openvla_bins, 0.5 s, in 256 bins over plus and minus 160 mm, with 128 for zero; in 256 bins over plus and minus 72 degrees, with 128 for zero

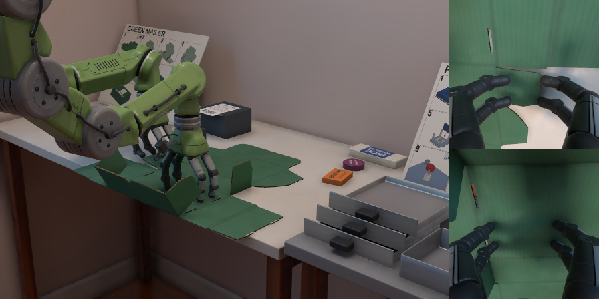R -82 90 1503, 1 94 33, -73 -22 65, 89, tips 18 -53 147, 18 52 146, -18 52 146, -18 -53 146. L -182 22 1707, 8 96 27, -72 -13 68, 40, tips 18 29 131, 18 -27 131, -18 -26 130, -18 28 131. Base. Camera 1373, -1 -94 -33

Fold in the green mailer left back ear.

128 128 128 128 128 128 149 128 128 128 128 128 128 128 128 128 128 129 128 147 101 98 128 128 128 68 128 126 128 128 128 128 128 128 128 128 126 128 128 128 128
